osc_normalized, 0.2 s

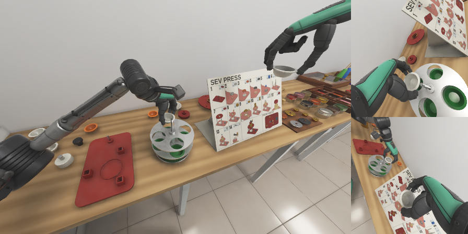R 485 -303 335, 1 0 -100, 58 82 1, 53, tips 15 12 124, 24 79 126, 6 80 125, -10 40 62, -22 40 56. L 506 30 140, 2 -1 -100, -90 43 -2, 54, tips 15 -13 125, 24 -82 126, 6 -81 126, -10 -41 62, -21 -39 56. Base. Head 0 32. Camera 149 -1 435, 77 0 -64, 0 -100 0

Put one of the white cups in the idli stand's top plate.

[0.000, 0.000, 0.000, 0.000, 0.000, 0.000, 0.20, 0.000, 0.000, 0.000, 0.000, 0.000, 0.000, 0.000, 0.000, 0.000, 0.000, 0.000, 0.000, 0.000, 0.000, 0.000, 0.003, -0.007, -0.003, 0.000, 0.000, 0.000, 0.18, 0.000, 0.000, 0.000, 0.000, 0.000, 0.000, 0.000, 0.000, 0.000, 0.000, 0.000, 0.000, 0.000, 0.000, 0.000, 0.000, 0.000, 0.000, 0.000, 0.000]
